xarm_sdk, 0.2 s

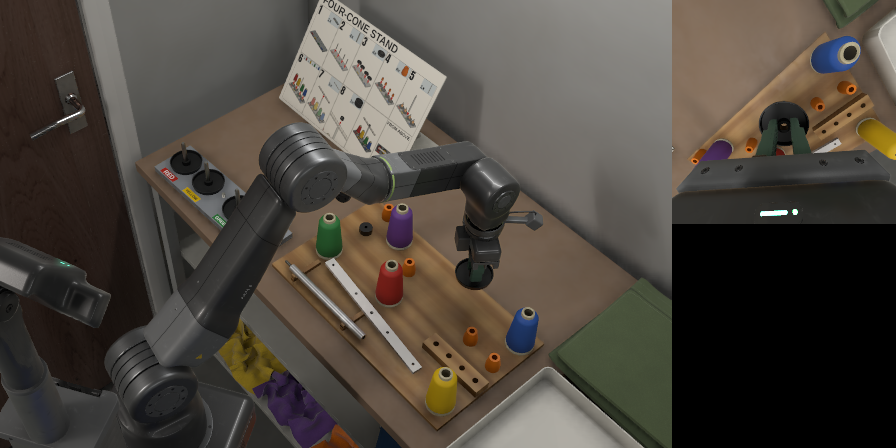R 474 -460 132, 1 0 -100, -94 -35 0, 18. Base. Camera -595 -490 1469, 63 18 -76, 28 -96 1
arm.set_servo_cartesian([473.8, -459.7, 132.1, -179.7, -0.3, -69.4])
arm.set_gripper_position(138)
base.move(0.0, 0.0, 0.0)

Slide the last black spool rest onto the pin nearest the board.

arm.set_servo_cartesian([481.3, -408.5, 148.2, -179.7, -0.3, -60.4])
arm.set_gripper_position(93)
base.move(-0.2, 0.1, 0.0)
